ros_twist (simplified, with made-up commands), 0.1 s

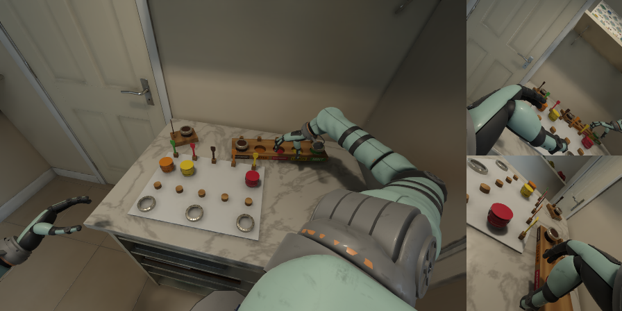R 275 -632 93, -1 -1 -100, 98 21 -1, 72, tips 13 -3 104, 18 82 105, 3 82 105. L 510 0 148, -50 -86 -3, -86 50 0, 68, tips 12 1 105, 18 -80 106, 3 -79 106. Base. Head -48 41. Camera 73 -65 586, 48 -56 -68, -74 -67 3

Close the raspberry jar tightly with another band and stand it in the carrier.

right_twist: {linear: {x: 0.011, y: 0.256, z: 0.002}, angular: {x: 0.01, y: 0.00, z: 1.51}}
right_gripper: {position: 0.072}
right_thumb: {thumb_x: 0.000, thumb_y: 0.000, thumb_z: 0.000}
right_index: {index_x: 0.000, index_y: 0.000, index_z: 0.000}
right_middle: {middle_x: 0.000, middle_y: 0.000, middle_z: 0.000}
left_twist: {linear: {x: 0.000, y: 0.000, z: 0.000}, angular: {x: 0.00, y: 0.00, z: 0.00}}
left_gripper: {position: 0.068}
left_thumb: {thumb_x: 0.000, thumb_y: 0.000, thumb_z: 0.000}
left_index: {index_x: 0.000, index_y: 0.000, index_z: 0.000}
left_middle: {middle_x: 0.000, middle_y: 0.000, middle_z: 0.000}
cmd_vel: {linear: {x: 0.000, y: 0.000}, angular: {z: 0.00}}
head: {pan: 0.00, tilt: 0.00}
